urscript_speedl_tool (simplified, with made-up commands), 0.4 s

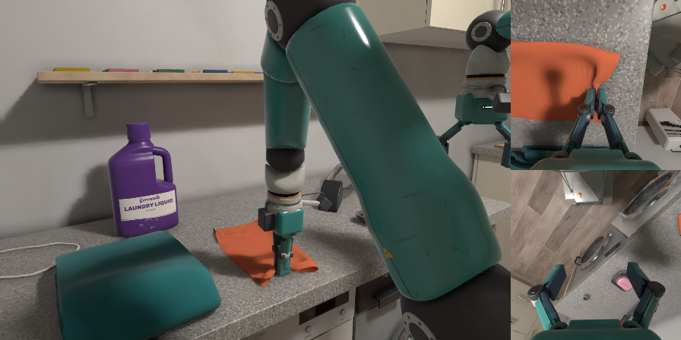R 403 144 617, 0 100 0, -98 0 22, 96. L 45 341 620, -3 100 6, 39 7 -92, 3. Camera 356, -1 22 97, 100 2 0

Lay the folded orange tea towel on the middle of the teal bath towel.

right: speedl(in_tool([0.000, 0.000, 0.000, 0.00, 0.00, 0.00]), a=5)
right: rq_move(0)
left: speedl(in_tool([-0.001, -0.044, -0.103, 0.21, 0.00, -0.03]), a=5)
left: rq_move(254)
